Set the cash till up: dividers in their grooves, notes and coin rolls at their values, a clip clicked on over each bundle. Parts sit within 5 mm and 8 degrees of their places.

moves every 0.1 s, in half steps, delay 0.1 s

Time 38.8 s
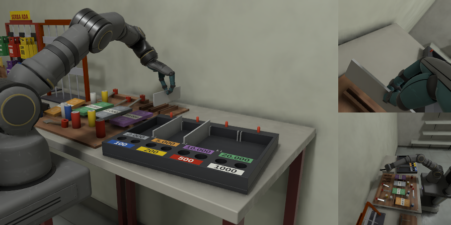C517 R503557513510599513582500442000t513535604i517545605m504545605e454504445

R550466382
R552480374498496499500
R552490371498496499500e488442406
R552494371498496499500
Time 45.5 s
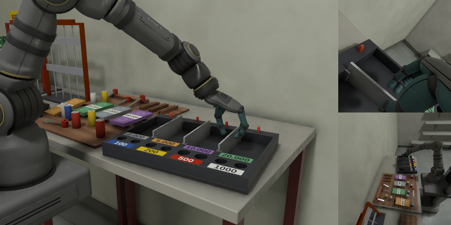C517 R539565429510598515587499451033t513517605i518562605m504562605e446483403

R466438533495472497500t500484500i500515500m500516500
R454458544493460496500i500510500m500510500
R445476550493454496500
R444488552493452496500
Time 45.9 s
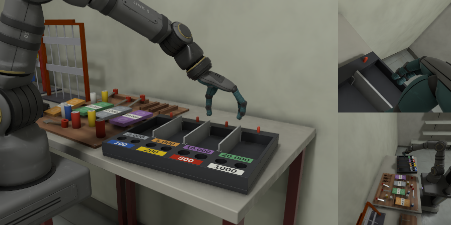C517 R533555434510599513594495467068t512499605i518580605m503580605e435479405

R443496553492452497500
R443500553492452497500
R443504553492452497500
R444506552493452496500
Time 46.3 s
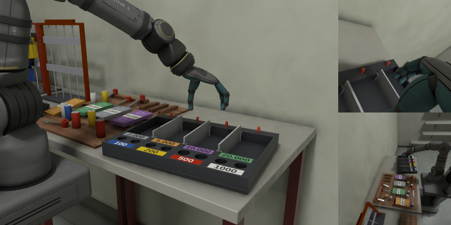C517 R523554443508599512600492494069t512498605i518580605m503580605e426477409

R444508552493452496500
R447508551493452496500
R446506553493450496500
R446506553492450497500
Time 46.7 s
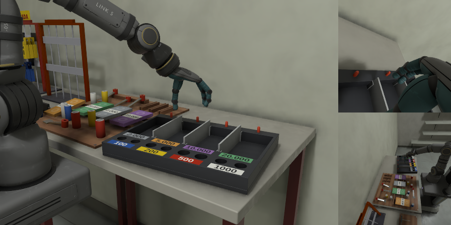C517 R513555451508599510597490522069t512498605i518580605m503580605e419477411

R443508553492450497500
R443508553494452498500
R443508553494452498500
R443508553494450498500
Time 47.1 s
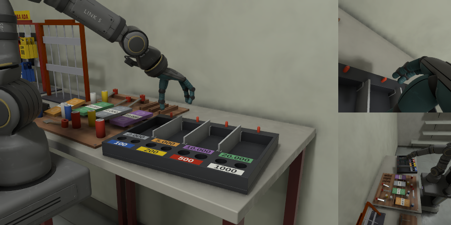C517 R503556460508599508587489549069t512498605i518580605m503580605e416477410

R443508553494450498500
R443508553494450498500
R444508552494452498500
R446508553494450498500
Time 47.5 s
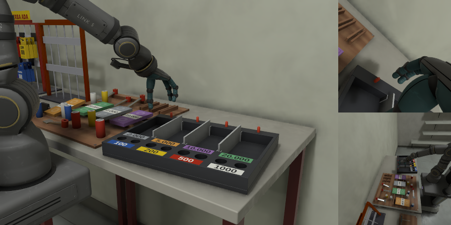C517 R493557469507600507569490572069t512498605i518580605m503580605e415477408

R446508553494450498500
R446506553494450498500
R443506553494452498500
R443506553494452501500
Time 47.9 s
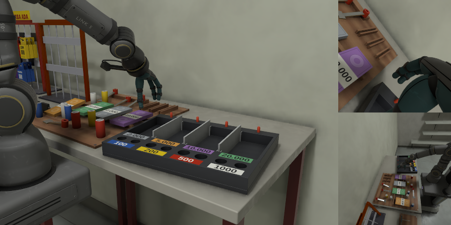C517 R484559477507600505546493589069t512498605i518580605m503580605e417477409

R443508553494452501500
R444508552494450501500
R444508552496450499500
R443506553496450499500
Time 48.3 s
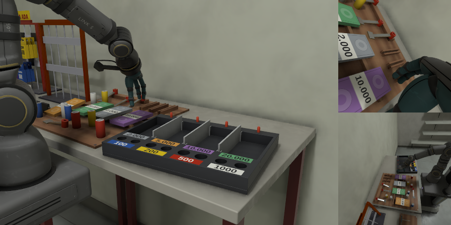C517 R474560486506600503519496598069t512498605i518580605m503580605e420477411

R443506553494452501500
R443506553494452501500
R446506553494452501500
R444508552496452502500
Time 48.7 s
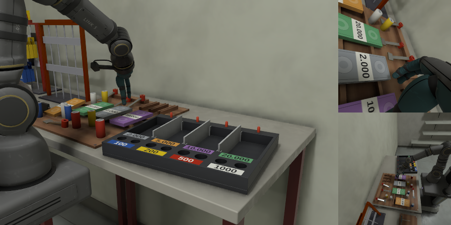C517 R464561494505600501491499600069t512498605i518580605m503580605e425478414

R444508552496452502500
R444508552496452502500e545514530
R443506553494450501500
R445506554496450502500
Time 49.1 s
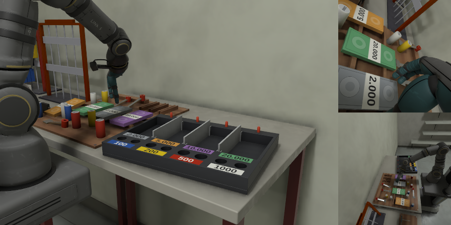C517 R454563503504600500463502593069t512498605i518580605m503580605e432480420

R445506554496450502500
R443510553496452502500
R444512552496454502500
R449518548496456502500
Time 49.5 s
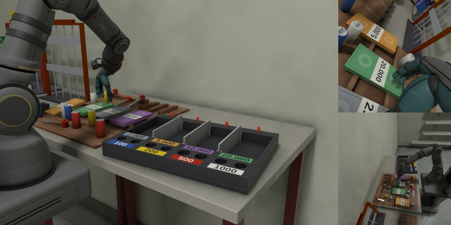C517 R444564512504600498438504579069t512498605i518580605m503580605e439484428

R459524540499464502500
R470526528499472502500
R483518515
hold
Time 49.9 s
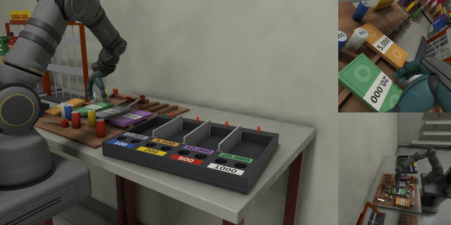C517 R437568518503600497423504564069t512498605i518580605m503580605e443489435

hold
hold
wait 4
Rt506508500i500502500m500492500
Rt506511500m500484500
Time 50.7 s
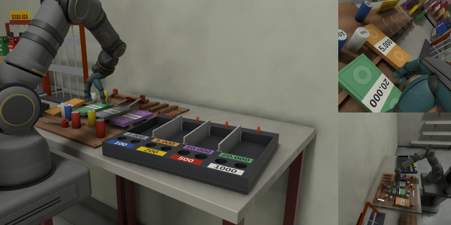C517 R437568519503600497423504563068t513499605i518581605m504579605e443489435

Rm499489503
Ri500502500m500481496
Ri500502500m500482494
Ri500503500m501482494
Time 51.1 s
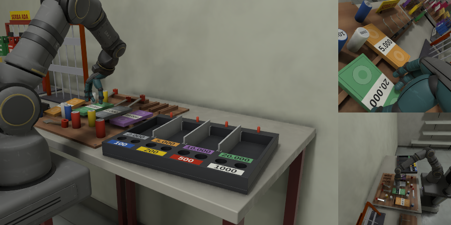C517 R437568519503600497423504563049t518509605i518584605m503558603e443489435

Ri500503500m501484492
Ri500504499m501485490
Rm500485489
Rm500487488
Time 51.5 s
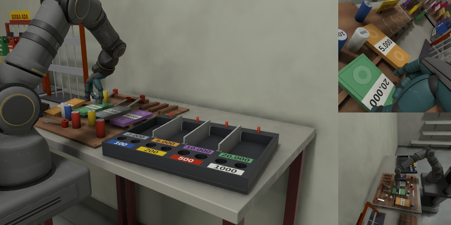C517 R437568519503600497423504563041t518509605i518588605m505538592e443489435

Rm500489487
Rm501490487
Rm500493488
Rm500497490
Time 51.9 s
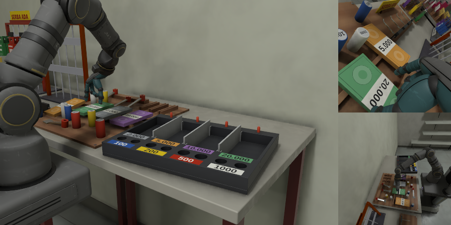C517 R437568519503600497423504563035t518509605i518589604m505526577e443489435

R502506497m500499496
R503518495500498500500m500500497
R504530493m500501497
R503536495
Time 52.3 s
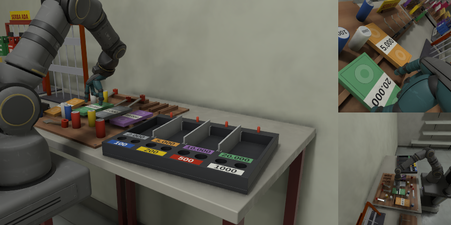C517 R437571518503600497422504563035t518509605i518589604m504525571e444490436

R502530497m500501497
R501518498m500501497
Rm500501497
Rm500501497
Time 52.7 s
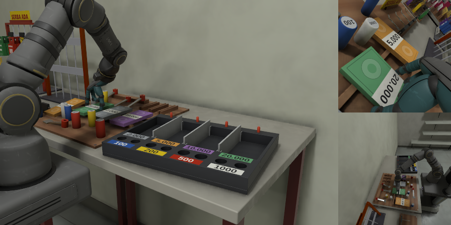C517 R437575518503600497422504563036t518509605i518589604m504527566e445491437

Rm500501497
Rm500501497
Rt500501500m500501498
Rt500515500m500502498
Rt499516500m500502498
Rt499516499m500502498
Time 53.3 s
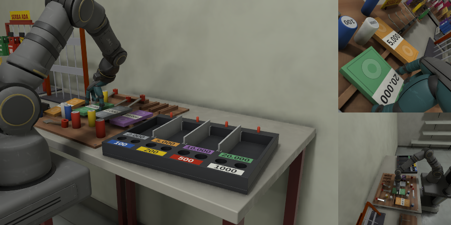C517 R437575518503600497422504563031t518516605i518591604m504529562e445491437

R500500500t499516498i499498501m500501498
Rt501515498i499494502
Rt503515498i499492503
Rt503515497i499492503
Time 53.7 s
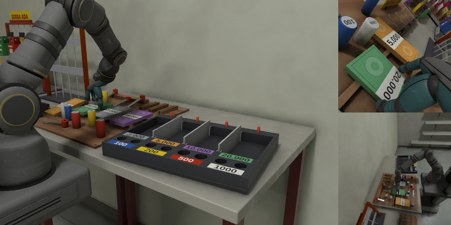C517 R437575518503600497422504563028t518521606i518595602m504530561e445491437

Rt503515497
hold
hold
hold
